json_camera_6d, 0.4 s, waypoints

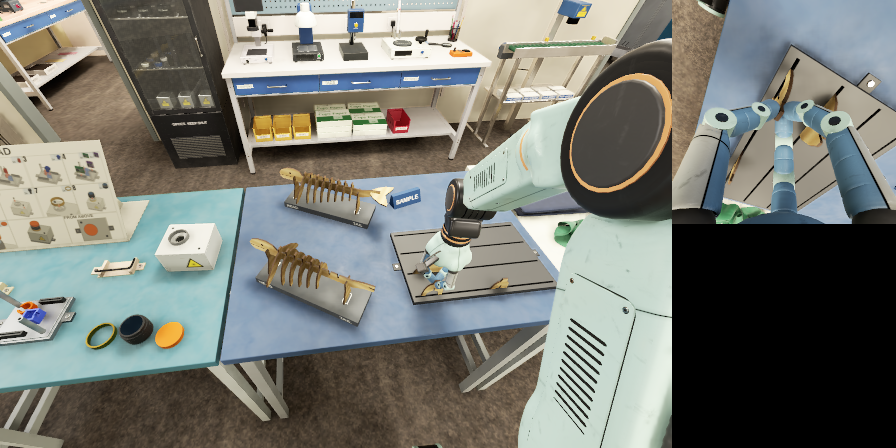R 246 134 691, 0 71 70, -11 -70 71, 2, tips 0 -13 146, 7 3 146, -5 3 147. Base. Camera 662, 0 -69 -73
{"arm": {"position": [0.246, 0.134, 0.691], "rotation": [-0.994, 0.078, -0.076, -0.109, -0.695, 0.710], "gripper": 0.002, "thumb": [0.000, -0.013, 0.146], "index": [0.007, 0.003, 0.146], "middle": [-0.005, 0.003, 0.147]}, "base": [0.000, 0.000, 0.000]}

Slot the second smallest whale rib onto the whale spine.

{"arm": {"position": [0.247, 0.132, 0.687], "rotation": [-0.994, 0.078, -0.076, -0.109, -0.694, 0.711], "gripper": 0.000, "thumb": [0.000, -0.008, 0.144], "index": [-0.002, -0.001, 0.142], "middle": [0.004, -0.002, 0.142]}, "base": [0.000, 0.000, 0.000]}
